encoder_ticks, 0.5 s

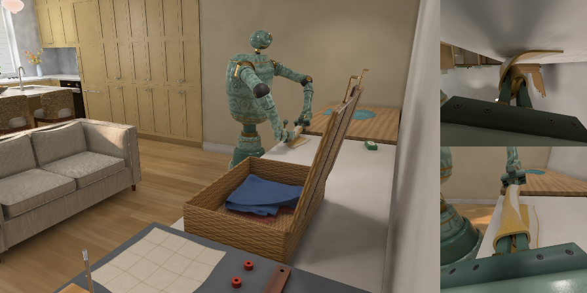R joints 77 45 -142 82 13 63 168, 367 -177 841, 0 95 -30, 97 7 23, 11. L joints 76 29 -137 88 37 44 164, 368 27 843, 1 -96 -29, 97 -6 23, 11. Torso joints 378. Base. Camera 939 -2135 1405, -47 83 -30, 87 49 -1
2929,2558,435,2976,2199,2770,3963,11,2911,2381,492,3046,2465,2550,3919,11,378,0,0,2048

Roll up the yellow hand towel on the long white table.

2933,2558,420,3008,2221,2676,3972,9,2907,2378,486,3064,2493,2476,3911,9,378,0,0,2048
